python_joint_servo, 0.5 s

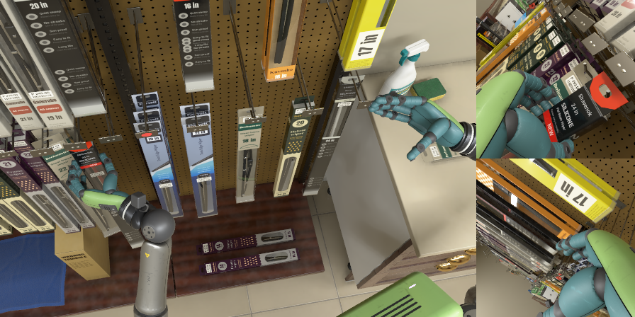R joints 66 53 -20 119 107 -39 89, 419 -119 1485, -23 96 17, 97 21 10, 96, tips 15 -12 123, 21 106 124, 4 106 125, -13 107 122, -28 104 102. L joints 28 36 1 119 -22 -78 127, 590 482 1249, 99 14 -3, 14 -99 0, 47, tips 15 -16 124, 21 -77 125, 4 -78 125, -12 -78 121, -28 -74 109. Camera 54 269 2260, 42 -11 -90, -21 -98 2
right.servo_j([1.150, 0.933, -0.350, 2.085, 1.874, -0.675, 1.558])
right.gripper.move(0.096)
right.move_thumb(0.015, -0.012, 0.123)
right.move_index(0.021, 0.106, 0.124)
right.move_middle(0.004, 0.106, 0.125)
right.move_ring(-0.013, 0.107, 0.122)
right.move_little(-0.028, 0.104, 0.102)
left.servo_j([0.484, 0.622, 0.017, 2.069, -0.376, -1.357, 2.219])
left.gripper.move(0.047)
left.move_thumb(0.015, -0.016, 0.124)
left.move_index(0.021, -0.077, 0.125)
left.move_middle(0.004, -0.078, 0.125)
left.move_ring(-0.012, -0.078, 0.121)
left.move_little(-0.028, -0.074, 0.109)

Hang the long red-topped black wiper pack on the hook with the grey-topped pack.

left.servo_j([0.373, 0.595, 0.004, 2.292, -0.440, -1.495, 2.212])
left.gripper.move(0.032)
left.move_thumb(0.016, -0.026, 0.123)
left.move_index(0.021, -0.073, 0.125)
left.move_middle(0.004, -0.075, 0.125)
left.move_ring(-0.012, -0.076, 0.121)
